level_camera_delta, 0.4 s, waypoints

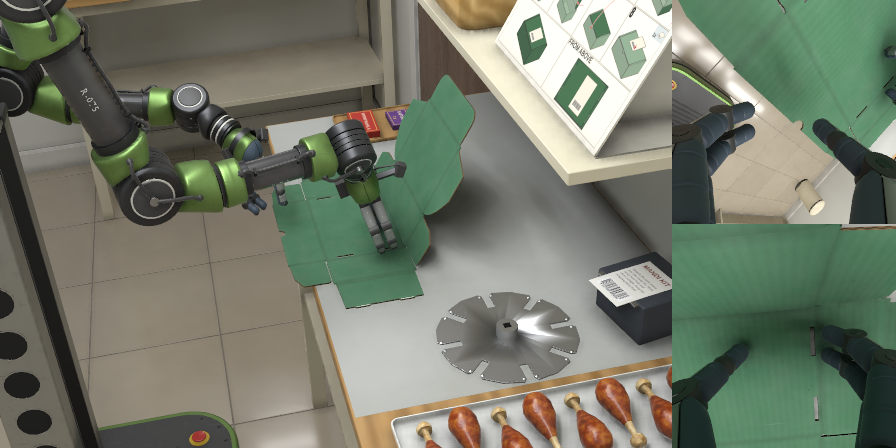R 10 974 1487, 25 97 1, 19 -4 -98, 68, tips 0 -43 145, 12 43 147, -12 42 146. L -201 950 1582, 39 88 -27, 72 -47 -51, 54, tips 0 36 145, 12 -35 146, -12 -35 146. Base. Camera 996, -4 54 84, 100 7 0

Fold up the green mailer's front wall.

R499516498499501501502t500498501i500500500m500500500 L503535491500498500501t500500500i500500500m500500500 B500500500
